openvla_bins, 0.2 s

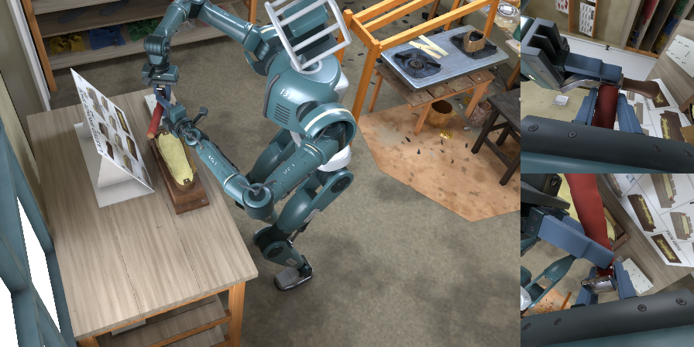R -326 -258 1771, -4 65 76, -99 -10 3, 25. L -330 -231 1749, -64 -60 48, -4 65 76, 31. Base. Camera 1476, 7 -64 -77

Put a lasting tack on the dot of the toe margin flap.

128 128 128 129 128 128 106 128 128 128 128 128 128 2 128 128 128
